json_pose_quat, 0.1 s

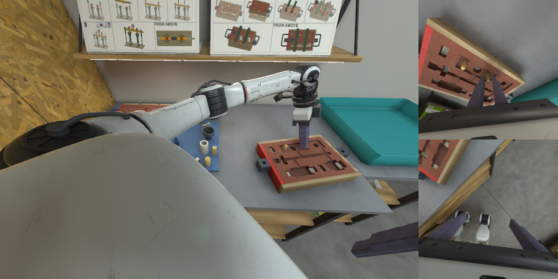R 346 -138 167, 0 0 -100, 0 -100 0, 128. L 646 132 64, 12 -39 -91, 96 29 0, 21. Base. Head 52 46. Camera 119 64 468, 43 55 -71, 79 -61 0
{"right": {"position": [0.346, -0.138, 0.167], "rotation": [0.001, -1.000, 0.000, 0.000], "gripper": 0.128}, "left": {"position": [0.646, 0.132, 0.064], "rotation": [0.167, 0.583, 0.786, -0.124], "gripper": 0.021}, "base": [0.000, 0.000, 0.000], "head": [0.914, 0.795]}

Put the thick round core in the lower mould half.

{"right": {"position": [0.346, -0.138, 0.166]}, "left": {"position": [0.643, 0.132, 0.081]}}
